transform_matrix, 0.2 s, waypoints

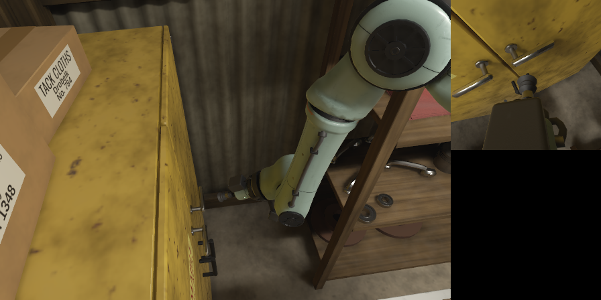R 682 434 835, 24 80 -54, 96 -29 0, 40. Camera 239 450 1467, 69 -6 -72, -13 -99 -4
matrix: 0.161 0.957 0.242 0.682 0.520 -0.291 0.803 0.434 0.839 -0.003 -0.545 0.835; gripper: 0.040

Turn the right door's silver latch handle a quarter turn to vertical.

matrix: 0.134 0.964 0.229 0.681 0.490 -0.265 0.830 0.430 0.861 0.001 -0.508 0.803
